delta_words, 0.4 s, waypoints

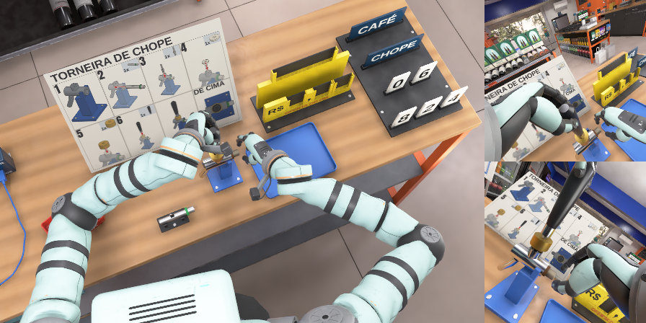R 4 1219 486, -35 91 21, -37 -34 86, 12, tips 13 22 104, 13 58 105, 5 36 62. L -59 1078 469, 40 91 11, 27 0 -96, 22, tips 13 -22 104, 18 -56 105, 3 -58 105. Base. Camera 2197, 0 94 35, 100 0 0

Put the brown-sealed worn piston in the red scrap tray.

R left 14 down 13 close 5t500504501i500495500m500500501 L up 1 close 15t501489497i500507498m500503499 B500500500
